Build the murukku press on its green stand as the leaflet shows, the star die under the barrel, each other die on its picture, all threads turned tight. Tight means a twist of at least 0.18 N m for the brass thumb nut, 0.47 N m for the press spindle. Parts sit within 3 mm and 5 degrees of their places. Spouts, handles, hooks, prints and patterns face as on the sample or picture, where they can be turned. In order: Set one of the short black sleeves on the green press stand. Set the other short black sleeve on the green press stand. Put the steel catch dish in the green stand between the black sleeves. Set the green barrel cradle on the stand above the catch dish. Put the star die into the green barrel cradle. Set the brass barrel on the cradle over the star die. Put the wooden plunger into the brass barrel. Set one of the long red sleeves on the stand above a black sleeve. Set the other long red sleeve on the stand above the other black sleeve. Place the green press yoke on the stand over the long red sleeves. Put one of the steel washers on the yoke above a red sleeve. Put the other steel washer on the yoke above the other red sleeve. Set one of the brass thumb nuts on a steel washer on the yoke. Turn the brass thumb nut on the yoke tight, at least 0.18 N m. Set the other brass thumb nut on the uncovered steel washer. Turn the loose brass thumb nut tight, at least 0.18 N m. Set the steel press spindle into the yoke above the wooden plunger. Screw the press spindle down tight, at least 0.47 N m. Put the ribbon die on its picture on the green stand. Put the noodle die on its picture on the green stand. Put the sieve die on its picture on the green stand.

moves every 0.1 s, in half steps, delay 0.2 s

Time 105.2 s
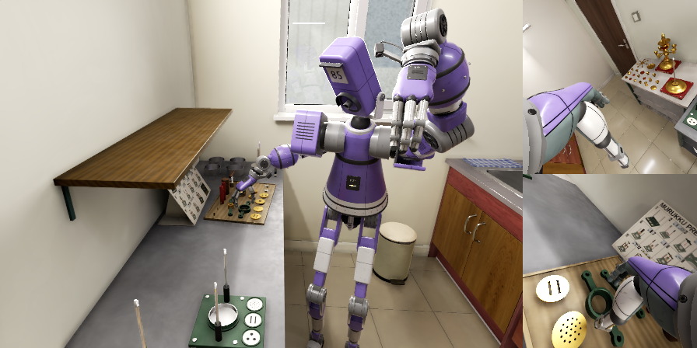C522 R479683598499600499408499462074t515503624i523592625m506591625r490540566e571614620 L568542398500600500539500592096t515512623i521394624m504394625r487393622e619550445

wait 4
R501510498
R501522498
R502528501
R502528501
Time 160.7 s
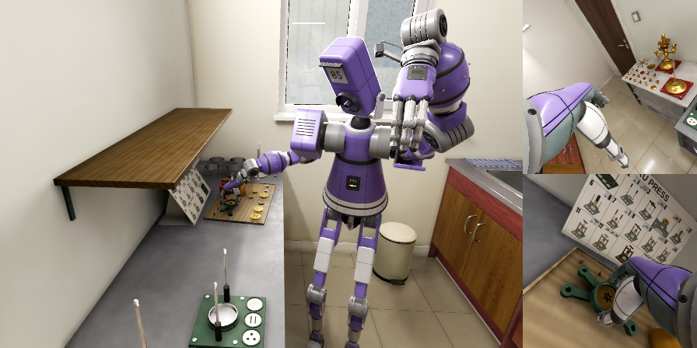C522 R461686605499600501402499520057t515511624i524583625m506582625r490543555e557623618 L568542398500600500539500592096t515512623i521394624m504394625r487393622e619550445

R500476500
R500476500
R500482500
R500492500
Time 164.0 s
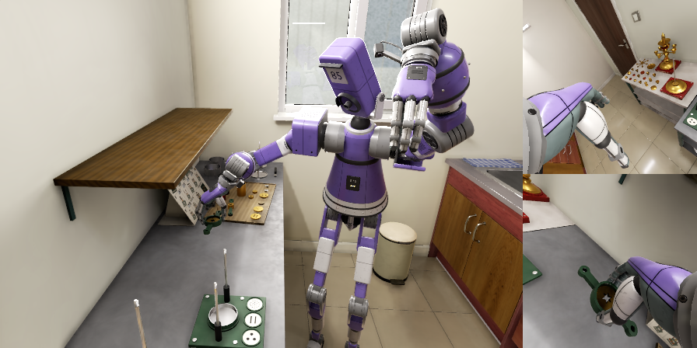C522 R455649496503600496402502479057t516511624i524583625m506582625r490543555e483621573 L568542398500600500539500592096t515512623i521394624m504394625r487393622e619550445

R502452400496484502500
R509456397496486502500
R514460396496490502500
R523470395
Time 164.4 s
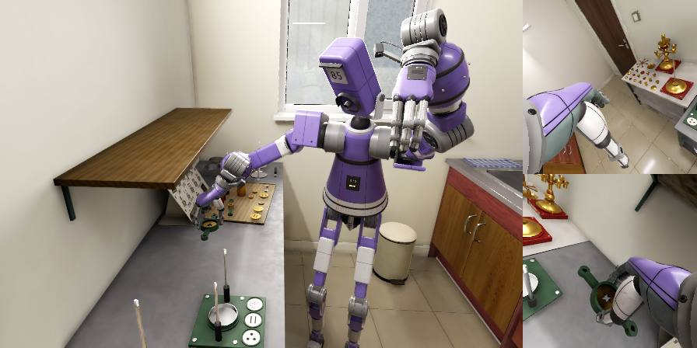C522 R456639474501600495405500470057t516511624i524583625m506582625r490543555e480620551 L568542398500600500539500592096t515512623i521394624m504394625r487393622e619550445

R531476393501498503500
R537484395502502504500
R540492397503504502500
R541500403503506502500
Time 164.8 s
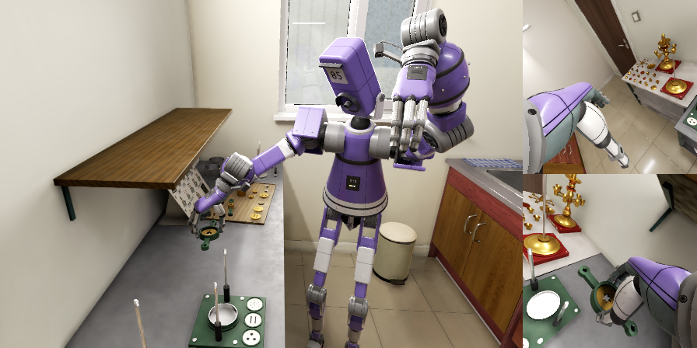C522 R461634451500600496406499467057t516511624i524583625m506582625r490543555e484620526 L568542398500600500539500592096t515512623i521394624m504394625r487393622e619550445

R540504411503506502500
R531510436502504501500
R520514460500502500500
R510510482500502500500
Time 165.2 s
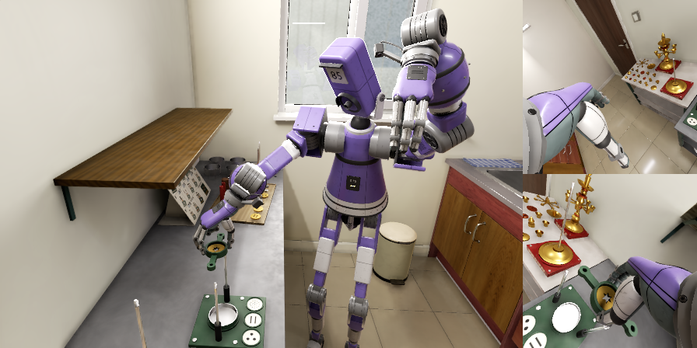C522 R470634431499600500404499470057t516511624i524583625m506582625r490543555e494616507 L568542398500600500539500592096t515512623i521394624m504394625r487393622e619550445

hold
hold
R499506502499498502500t501530494m500485497
R499514502
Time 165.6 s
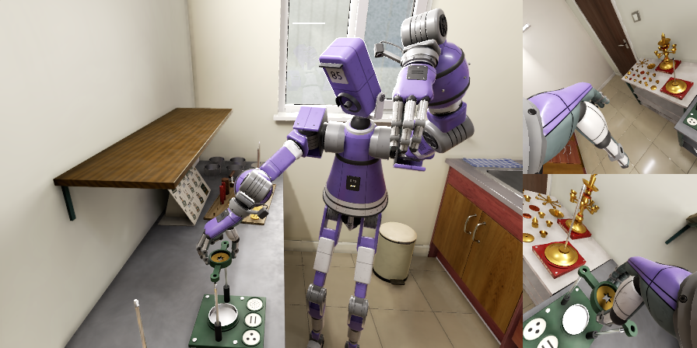C522 R472636427499600500404499472057t516511624i524583625m506582625r490543555e495616505 L568542398500600500539500592096t515512623i521394624m504394625r487393622e619550445

R499514502500498500500
R500510500
R500506500
R500506500
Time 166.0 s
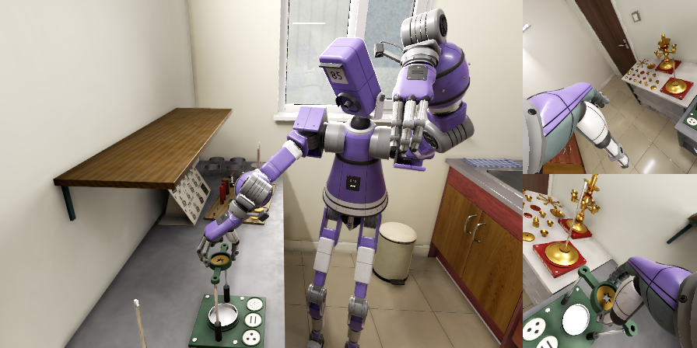C522 R471639427498600500405498470057t515511624i524583625m506582626r490543555e495618506 L568542398500600500539500592096t515512623i521394624m504394625r487393622e619550445

R500506500
R500506500
hold
hold
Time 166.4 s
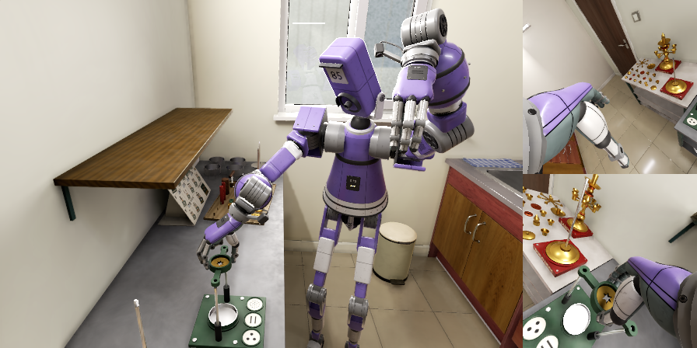C522 R471641427498600500405498470057t515511624i524583625m506582626r490543555e496618506 L568542398500600500539500592096t515512623i521394624m504394625r487393622e619550445

hold
R500514500
R500530500
R502538501
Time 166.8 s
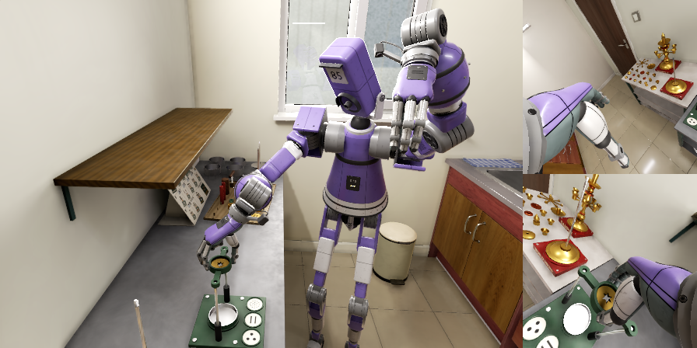C522 R471642427498600500405498470057t515511624i524583625m506582626r490543555e496619507 L568542398500600500539500592096t515512623i521394624m504394625r487393622e619550445

R500536500
R500540500
R500540500e502510508
R502540501
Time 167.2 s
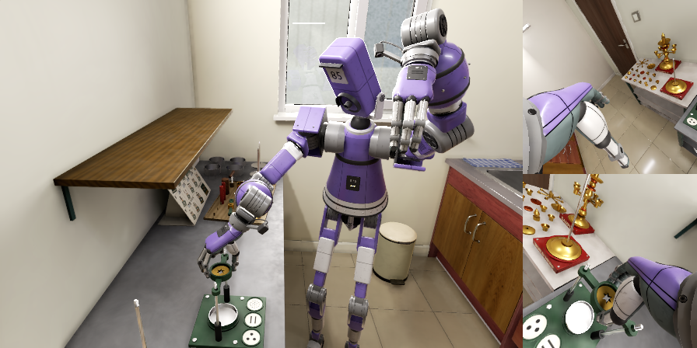C522 R471651427498600500405498470057t515511624i524583625m506582626r490543555e497623508 L568542398500600500539500592096t515512623i521394624m504394625r487393622e619550445

R501540503
R500540500
R500540500
R500538500
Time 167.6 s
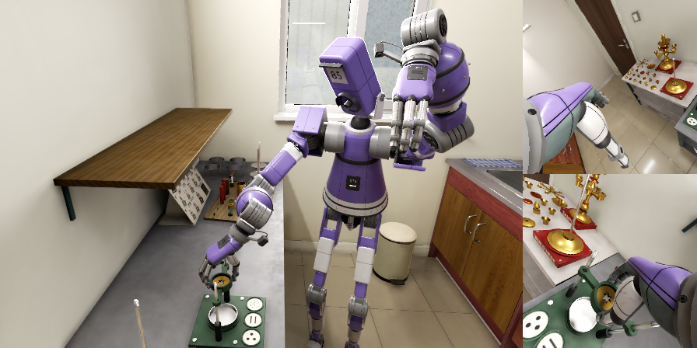C522 R471659427498600500405498470057t516511624i524583625m506582626r490543555e498625510 L568542398500600500539500592096t515512623i521394624m504394625r487393622e619550445

R500538500
R500540500
R500538500
R500526500
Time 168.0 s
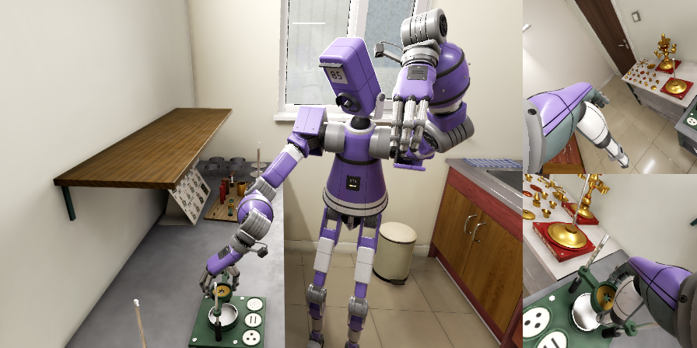C522 R471670427498600500405499470057t515511624i524583625m506582626r490543555e500628511 L568542398500600500539500592096t515512623i521394624m504394625r487393622e619550445

R502514501
R502510501
R500508500
hold
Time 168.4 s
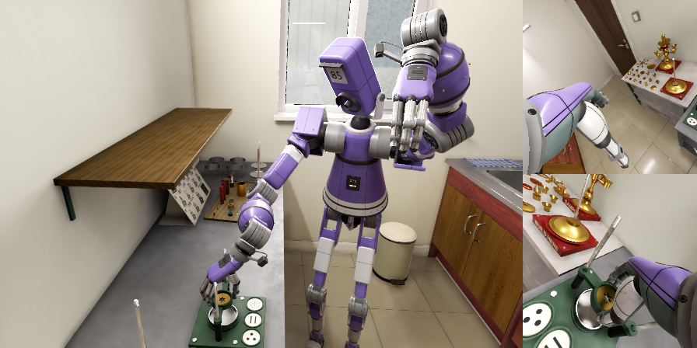C522 R472674427498600500405498470057t515511624i524583625m506582626r490543555e501630511 L568542398500600500539500592096t515512623i521394624m504394625r487393622e619550445

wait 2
R500498500
R500500500t500523497i499489499m500488498
Rt500508500i500496500m500496500
Rt500499500i500501500m500501500
Rt500499500i500501500m500501500
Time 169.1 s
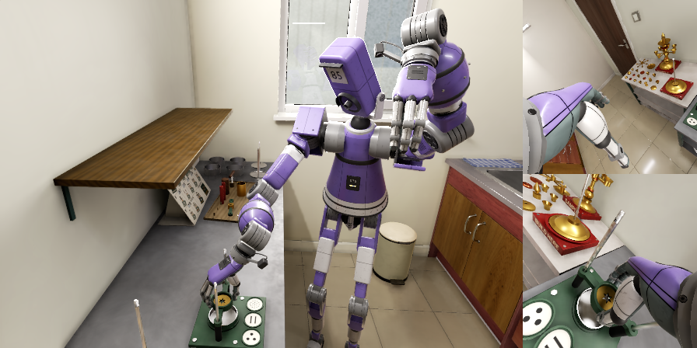C522 R471675427498600500405498470058t515509625i524583626m506583626r490543555e501630511 L568542398500600500539500592096t515512623i521394624m504394625r487393622e619550445

Rt500499500i500502500m500502500
Rt500499500i500502500m500502500
Rt500494500i500505500m500505500r500499502
Rt500493500i500507500m500507500r500499505
Rt500496500i500504500m500504500r500499506
Rr500499505
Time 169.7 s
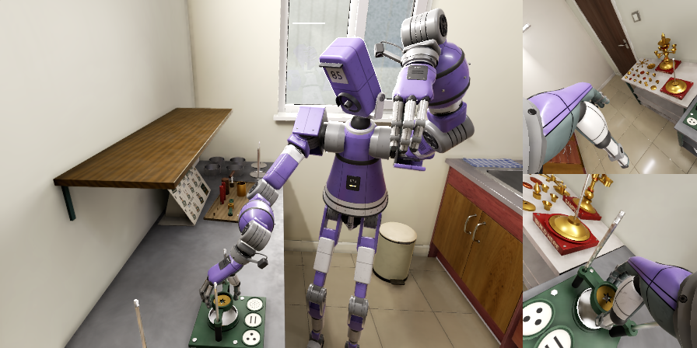C522 R471675427498600500405498470071t515503625i524590626m506589626r490542558e501630511 L568542398500600500539500592096t515512623i521394624m504394625r487393622e619550445

Rr500499505
Rr500499504
Rt500501500r500499503
hold
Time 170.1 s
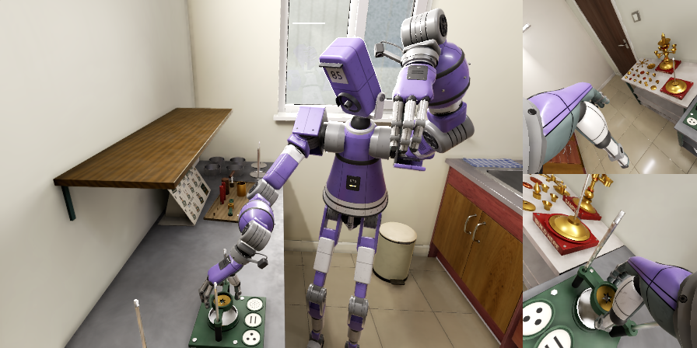C522 R471675427498600500405498470073t515502624i524591626m506591626r490540565e501630511 L568542398500600500539500592096t515512623i521394624m504394625r487393622e619550445

hold
R500486500
R494472501500502500500t500502500i500498500m500498500
R477462506501506498500t500503500i500499500m500499499
R459456514503510495500t500513500i499495500m500494499r500500498
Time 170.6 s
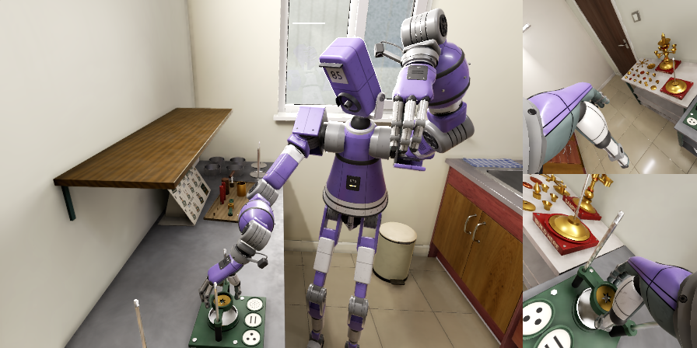C522 R471672427498600500404498471072t515503624i524590626m506590626r490540566e501629511 L568542398500600500539500592096t515512623i521394624m504394625r487393622e619550445

R442450529503516492500t500501500i499500500m500499500r499500500e468468505
R431450545503520492500t500509500i500494500m500494500r500500499
R434458566502522494500t500496500i501500500m500501500r500500501
R447470582500522493500
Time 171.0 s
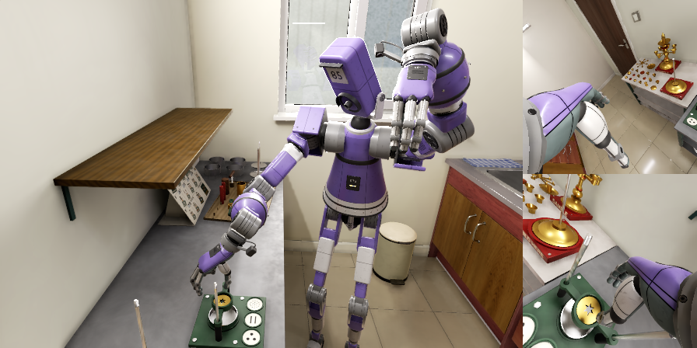C522 R459662434503600502402503482061t515510625i523587626m506586625r490540565e495623512 L568542398500600500539500592096t515512623i521394624m504394625r487393622e619550445

R464484594500518493500i500502500
R477494603502516494500
R487502605501514496500t500499500
R495506605501512496500
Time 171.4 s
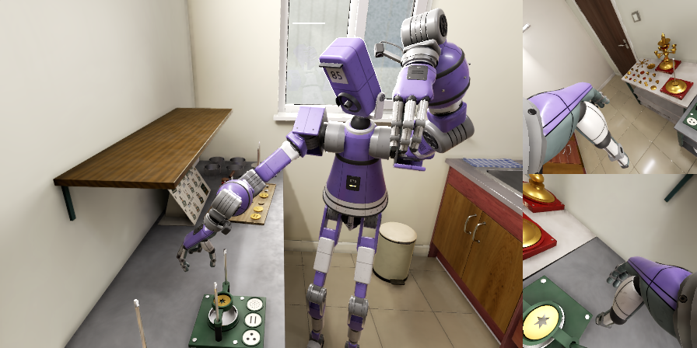C522 R451657454508600501400508496065t515507625i524587626m506587625r490540566e487625527 L568542398500600500539500592096t515512623i521394624m504394625r487393622e619550445

R501510607501512496500e481504600
R503510606501512496500
R504510609501512496500
R505508604501510496500
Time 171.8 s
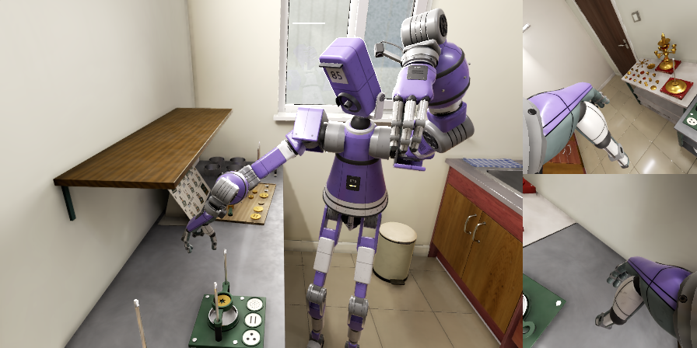C522 R450659477511599499401511506066t515507625i524587626m506587625r490540566e483626549 L568542398500600500539500592096t515512623i521394624m504394625r487393622e619550445

R505504607501512496500
R505502607499512497500
R505500607501512498500
R506500605502514497500
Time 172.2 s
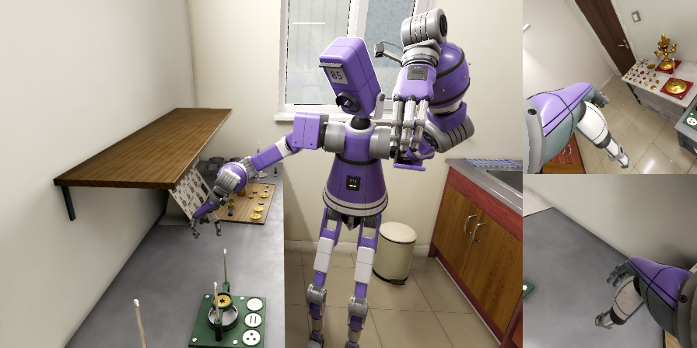C522 R451660501513599497402513514066t515507625i524587626m506587625r490540566e484623572 L568542398500600500539500592096t515512623i521394624m504394625r487393622e619550445

R507502604501514498500
R507506608501512498500
R507506611503512499500
R508506609503514499500
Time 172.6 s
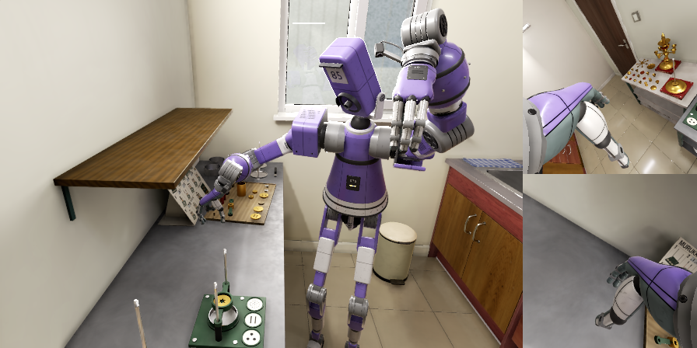C522 R453660521513599496403514522066t515507625i524587626m506587625r490540566e493623591 L568542398500600500539500592096t515512623i521394624m504394625r487393622e619550445

R508506609502514501500
R508506609502512501500e577502561
R510504608503512499500e576496556
R509502605500512500500e576492549
